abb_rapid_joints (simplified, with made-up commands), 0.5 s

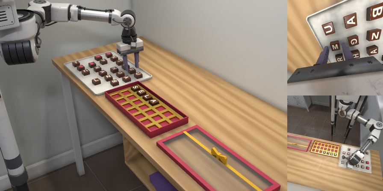R joints -69 93 98 100 -91 -81 63, 729 167 37, 1 0 -100, -100 7 -1, 42. Torso joints 603. Base. Camera 62 -1114 706, 43 76 -50, 86 -51 -4
MoveAbsJ [-68.6,92.6,98.3,100.1,-90.9,-80.7,62.7], v10, fine, tool0;
g_MoveTo 42.3;
Set_torso [602.5];
Set_base [0.0,0.0,0.0];

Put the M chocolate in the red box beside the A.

MoveAbsJ [-68.4,91.5,99.2,99.7,-89.7,-80.0,62.9], v30, fine, tool0;
g_MoveTo 27.3;
Set_base [-0.1,0.1,0.0];
